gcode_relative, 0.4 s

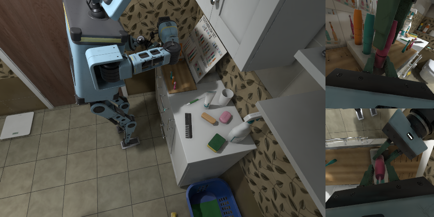R 458 82 116, 2 0 -100, 2 100 0, 35. L 459 83 59, 55 -81 -20, -83 -56 0, 27. Base. Camera 11 -904 974, 23 50 -84, 92 -39 1

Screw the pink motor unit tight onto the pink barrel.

T1 G91 G1 X0.4 Y-0.4 Z0.2 A-0.2 B-0.3 C21.3 S26.5
T2 G91 G1 X0.0 Y0.0 Z0.0 A0.0 B0.0 C0.0 S0.0
